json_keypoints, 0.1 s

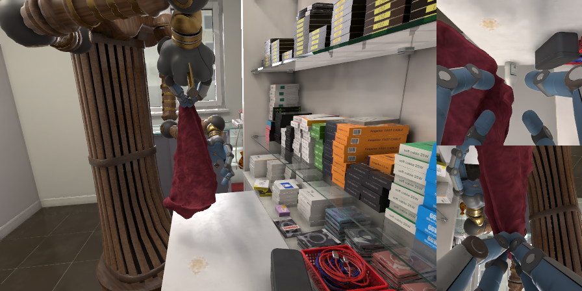R 697 -233 1246, -56 47 -68, -82 -23 52, 3, tips 0 -8 181, 8 2 183, 1 14 184, -12 -2 184. L 679 -106 972, 52 -67 -52, 33 72 -60, 61, tips 0 40 179, 39 0 178, 0 -40 179, -39 0 178. Camera 1159 -672 1273, -61 75 -24, 78 62 -4
{"right": {"points": [764.9, -288.6, 1328.1, 706.9, -230.0, 1240.2, 688.0, -235.3, 1252.0], "thumb": [0.0, -8.4, 180.9], "index": [8.3, 2.4, 182.9], "middle": [0.8, 14.1, 183.8], "ring": [-11.5, -1.9, 184.3]}, "left": {"points": [616.6, -24.6, 1034.8, 692.7, -76.2, 947.6, 665.7, -134.9, 996.4], "thumb": [0.0, 40.2, 178.6], "index": [38.7, 0.3, 178.3], "middle": [0.3, -40.4, 178.7], "ring": [-38.8, -0.3, 178.2]}}

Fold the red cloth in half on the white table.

{"right": {"points": [765.3, -288.7, 1328.2, 706.0, -230.4, 1241.1, 689.6, -235.1, 1251.4], "thumb": [0.0, 8.4, 171.0], "index": [-19.5, -0.1, 167.5], "middle": [-0.4, -15.0, 166.8], "ring": [19.1, 0.2, 168.0]}, "left": {"points": [625.5, -36.7, 1036.0, 701.3, -88.9, 950.0, 676.0, -144.9, 996.1], "thumb": [0.0, 40.2, 179.6], "index": [39.7, 0.3, 178.2], "middle": [-0.7, -40.4, 178.7], "ring": [-39.8, -0.3, 178.2]}}
